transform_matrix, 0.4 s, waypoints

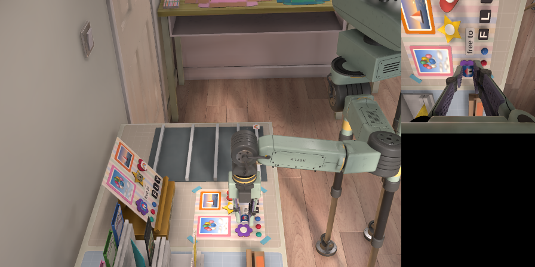R 690 241 46, 0 -1 -100, -93 37 0, 21. Base. Camera 1050 1100 1031, -22 -77 -60, -95 32 -6
matrix: -0.372 -0.928 -0.004 0.690 -0.928 0.372 -0.006 0.241 0.007 0.002 -1.000 0.046; gripper: 0.021
base: 0.000 0.000 0.000

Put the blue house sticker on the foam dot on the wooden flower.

matrix: -0.372 -0.928 0.002 0.697 -0.928 0.372 0.001 0.250 -0.002 -0.002 -1.000 0.024
